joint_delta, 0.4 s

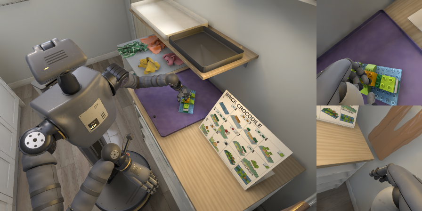R joints 64 36 -72 136 -141 101 -103, 419 -76 172, 0 0 -100, 99 15 0, 96, tips 15 -12 123, 21 106 124, 4 106 125, -13 107 122, -28 104 102. L joints -23 38 35 128 24 -102 56, 317 505 81, -6 -14 -99, -44 -89 15, 9, tips 18 -29 107, 18 -62 105, 7 -43 74, -10 -40 66, -21 -39 59. Torso joints 721. Base. Camera 676 -266 976, -40 54 -74, 85 53 -7

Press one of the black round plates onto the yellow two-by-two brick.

R501500501501502502500500 L504516513510525471505503t500500500i499494505m500500500r500500499l500500500 T499 B500500500
